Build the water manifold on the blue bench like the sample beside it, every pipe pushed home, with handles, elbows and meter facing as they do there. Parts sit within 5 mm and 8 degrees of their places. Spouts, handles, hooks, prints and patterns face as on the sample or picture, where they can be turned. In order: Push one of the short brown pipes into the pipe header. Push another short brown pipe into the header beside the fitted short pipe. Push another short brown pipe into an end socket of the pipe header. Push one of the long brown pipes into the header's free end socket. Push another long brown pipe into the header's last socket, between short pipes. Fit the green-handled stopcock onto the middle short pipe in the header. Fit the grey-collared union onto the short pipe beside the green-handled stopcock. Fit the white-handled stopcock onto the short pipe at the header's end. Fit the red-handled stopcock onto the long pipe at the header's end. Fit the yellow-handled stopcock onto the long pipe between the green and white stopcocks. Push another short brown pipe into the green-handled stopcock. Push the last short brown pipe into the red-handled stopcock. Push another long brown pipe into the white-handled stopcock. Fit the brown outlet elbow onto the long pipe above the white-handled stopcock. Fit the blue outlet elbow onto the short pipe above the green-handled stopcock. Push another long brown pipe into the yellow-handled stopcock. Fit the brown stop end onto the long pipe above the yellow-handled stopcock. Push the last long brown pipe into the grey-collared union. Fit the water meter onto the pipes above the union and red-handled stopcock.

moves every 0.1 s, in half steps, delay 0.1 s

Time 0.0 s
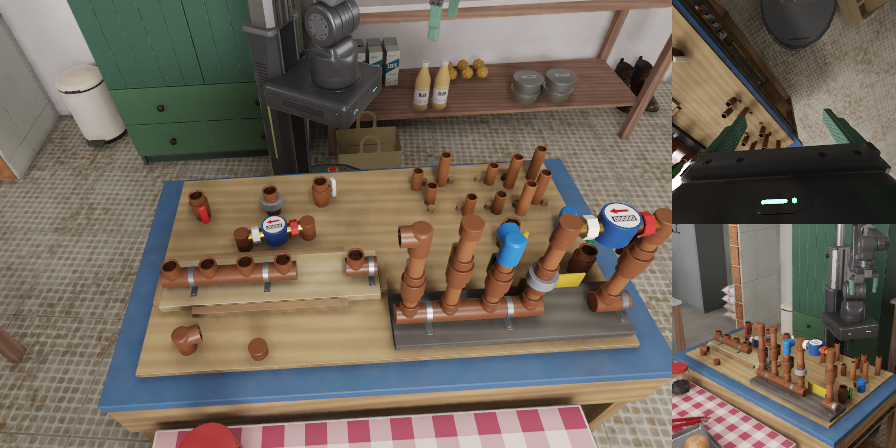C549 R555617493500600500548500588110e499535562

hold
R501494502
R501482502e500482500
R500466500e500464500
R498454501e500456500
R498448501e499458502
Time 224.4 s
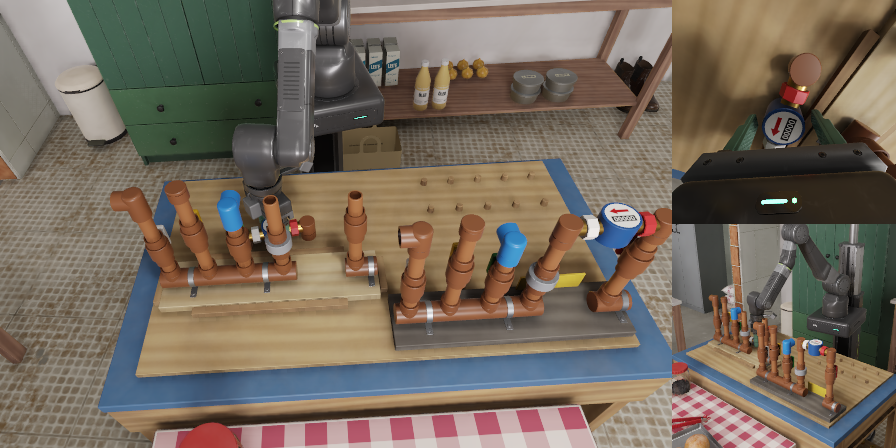C549 R462684403500600500559500419077e483548451

hold
hold
R501498502500498500460
R501498502500498500460
R501500502500500500460
hold
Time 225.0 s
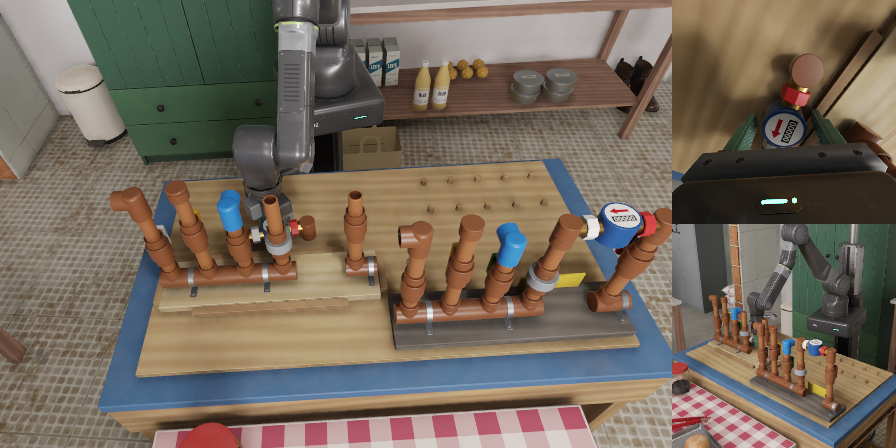C549 R462684404500600500560500420077e483548450

R501498502500500500460
R501498502498500501490
R501498502498500501490
R501498502500500500490
hold
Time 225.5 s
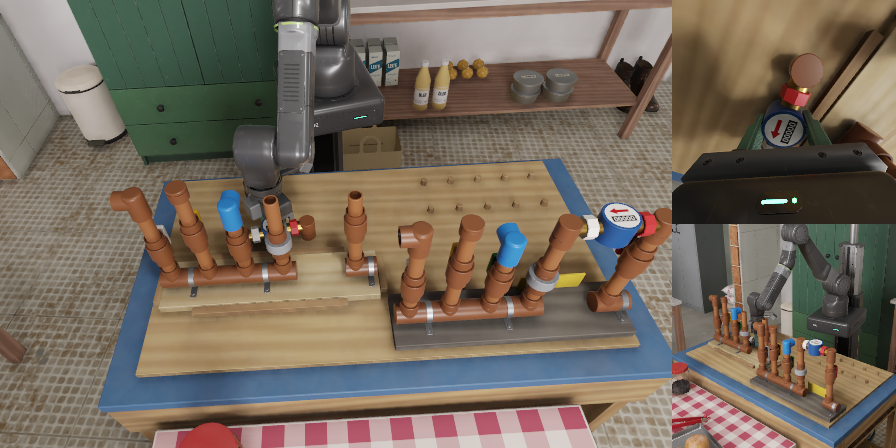C549 R462684404500600500559500420052e483548450

hold
hold
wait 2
R501482502
R501462502
R502430501
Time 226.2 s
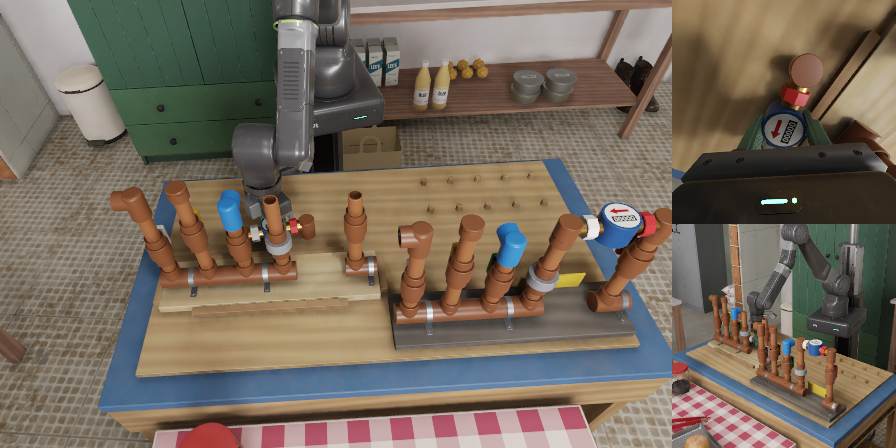C549 R462682403500600500559500420052e483548451

R502400501
R501376502
R501368502
R501368502
R502376501
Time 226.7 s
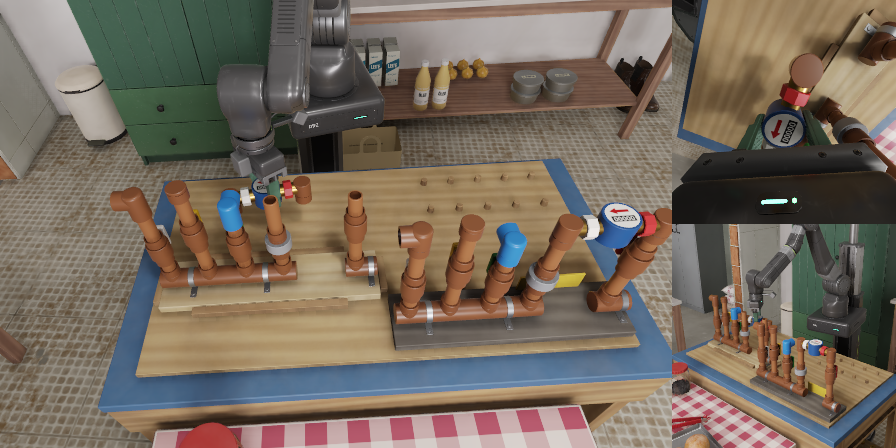C549 R462656404500600500559500420052e485534468

R507392496500502500500
R515408487500504500500
R526422474500506500500
R537434462500508500500
R554448447500510500500
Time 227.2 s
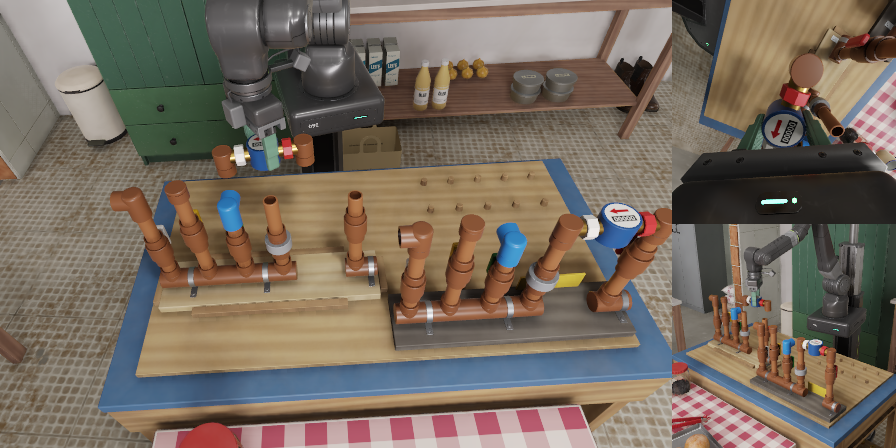C549 R466627399500600500557500417052e487527480

R566462433500512500500
R570476430500514500500
R567488435500514500500
R552502450499510498500
R536512465498506499500
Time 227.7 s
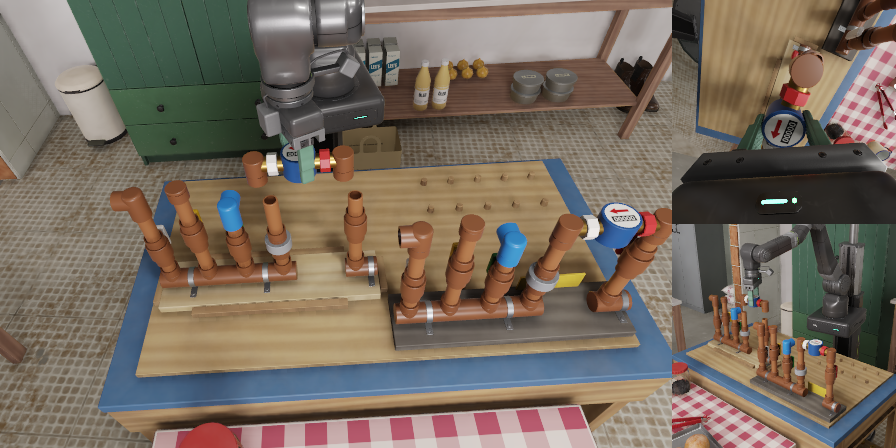C549 R484620381500600501546501411052e494532470

R517518485
R504518499500502500500
hold
R501500502
hold
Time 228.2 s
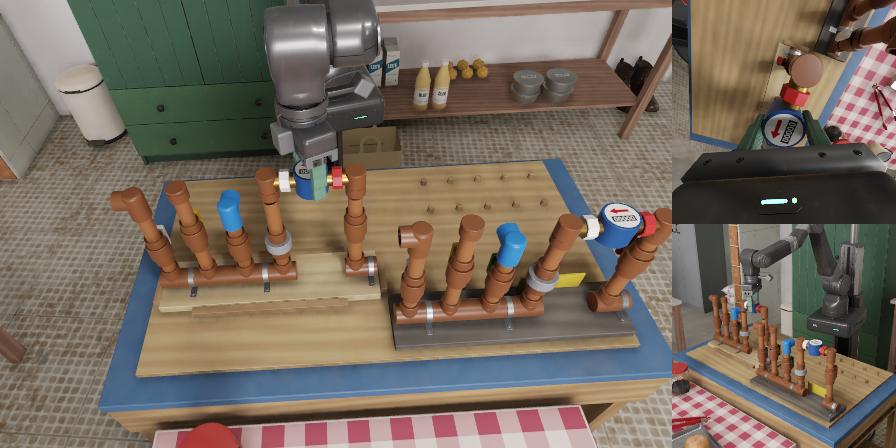C549 R487624378500600501544500410052e496536465

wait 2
R499502502
R499506502
R501508502
R501510504
R501514504
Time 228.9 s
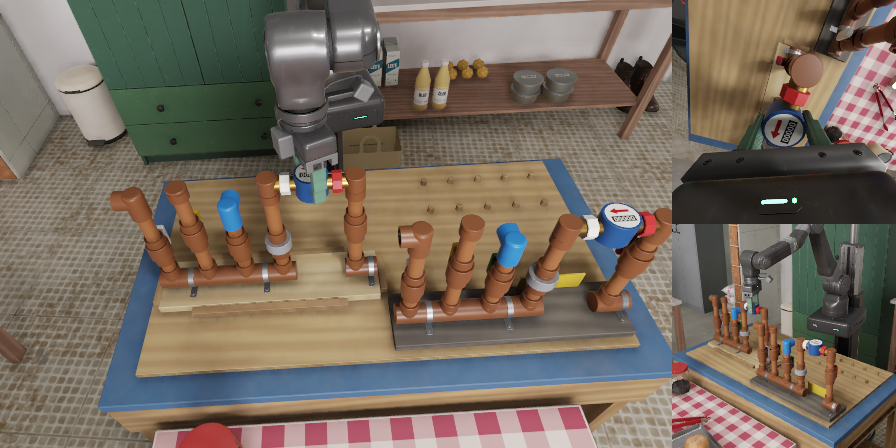C549 R487626378500600501544500410052e496536465

R501516502
R501526502
R502536501
R503544503
R501548502
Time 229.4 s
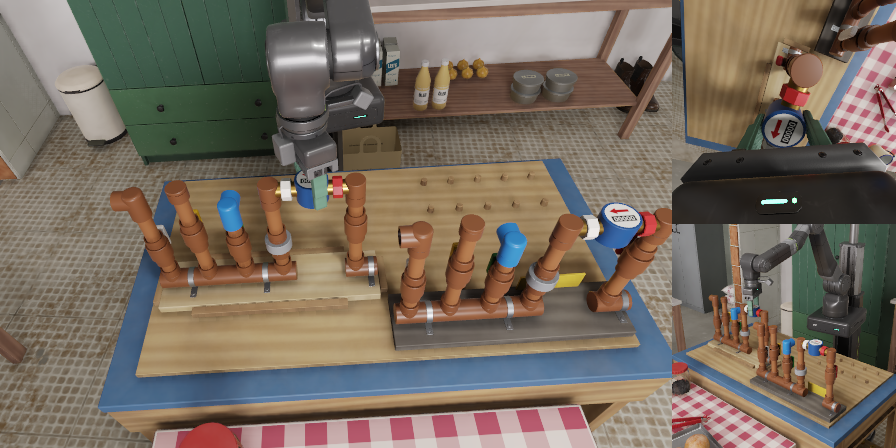C549 R487629378501600500544500410053e496537463

R501540502
R501544502
hold
hold
R501542502
R501538502
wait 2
R501522502501500502510
